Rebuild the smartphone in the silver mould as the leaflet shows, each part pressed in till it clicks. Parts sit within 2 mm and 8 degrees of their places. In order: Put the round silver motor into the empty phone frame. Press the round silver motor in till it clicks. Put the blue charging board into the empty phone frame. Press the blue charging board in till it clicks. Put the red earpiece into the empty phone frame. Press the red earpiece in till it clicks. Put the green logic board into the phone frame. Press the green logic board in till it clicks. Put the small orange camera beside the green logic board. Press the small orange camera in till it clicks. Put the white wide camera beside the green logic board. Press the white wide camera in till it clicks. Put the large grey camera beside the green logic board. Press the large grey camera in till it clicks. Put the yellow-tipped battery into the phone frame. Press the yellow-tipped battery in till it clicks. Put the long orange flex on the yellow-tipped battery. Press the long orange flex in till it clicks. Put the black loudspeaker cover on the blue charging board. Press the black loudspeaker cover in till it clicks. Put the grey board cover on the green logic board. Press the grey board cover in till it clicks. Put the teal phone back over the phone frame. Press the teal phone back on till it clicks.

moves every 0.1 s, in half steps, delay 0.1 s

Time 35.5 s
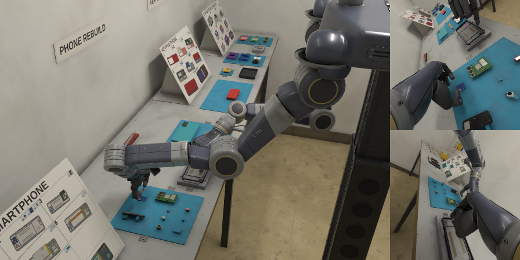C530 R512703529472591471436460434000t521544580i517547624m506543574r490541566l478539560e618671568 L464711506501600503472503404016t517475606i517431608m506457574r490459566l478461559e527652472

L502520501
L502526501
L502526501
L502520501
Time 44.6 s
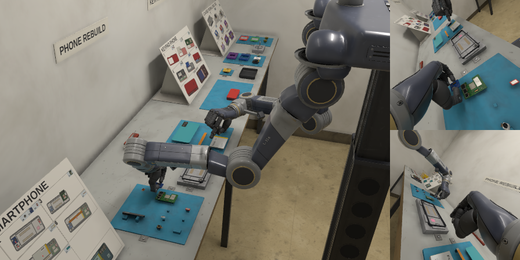C530 R522696574448568448452427452000t521544580i517547624m506543574r490541566l478539560e613671564 L484709517500600503470503405009t518470606i518438608m507456569r490459561l478460555e544663474

L590498552
L587502550500498500500
L578506545500498500500
L563512534
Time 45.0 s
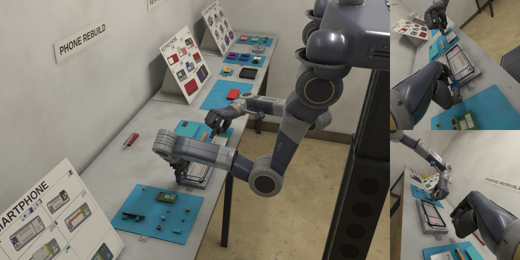C530 R523696574448568448452427452000t521544580i517547624m506543574r490541566l478539560e613671564 L501709527500600503472503404009t518470606i518438608m507456569r490459561l478460555e559669473

L544516523
L523514513
L509510505
hold
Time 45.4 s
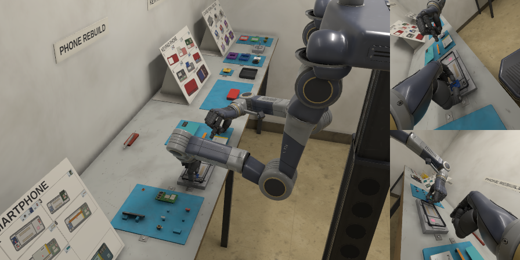C530 R522696574448568448452427452000t521544580i517547624m506543574r490541566l478539560e613671564 L507713531501600503472503404009t518470606i518438608m507456569r490459561l478460555e564670473

hold
hold
hold
L501500498
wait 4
L502500497501500498500
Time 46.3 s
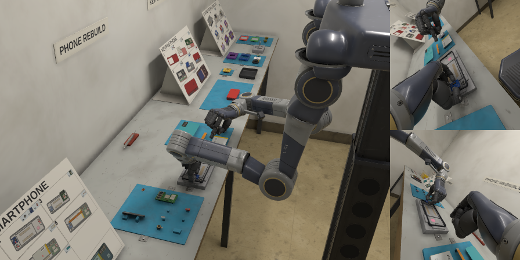C530 R522696574448568448452427452000t521544580i517547624m506543574r490541566l478539560e613671564 L507713531501600504472504404009t518470606i518438608m507456569r490459561l478460555e564670473

L502502497504502498500
L501504498
L501504498
L501504498
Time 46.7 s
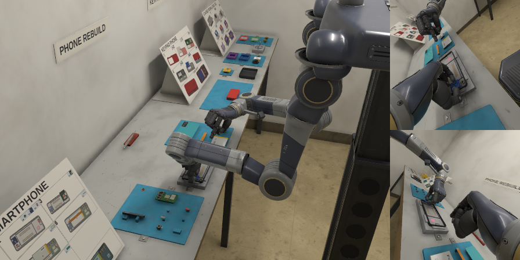C530 R522696574448568448452427452000t521544580i517547624m506543574r490541566l478539560e613671564 L507713530502600505471505405009t518470606i518438608m507456569r490459561l478460555e563670473

hold
hold
Lt499499500
L501500498t499500500i500501500
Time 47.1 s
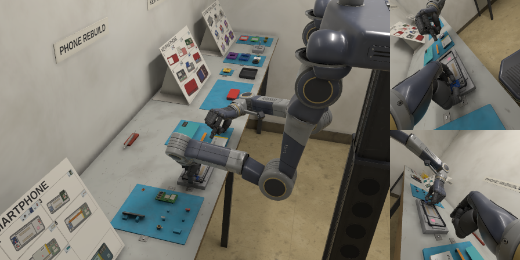C530 R522696574448568448452427452000t521544580i517547624m506543574r490541566l478539560e613671564 L507714530502600505471505404009t518470606i518437608m507456569r490459561l478460555e563670473

Lt500501500i500499500
Lt500503500i500498500
L501500498t500504501i499496499
Lt500504501i499496500
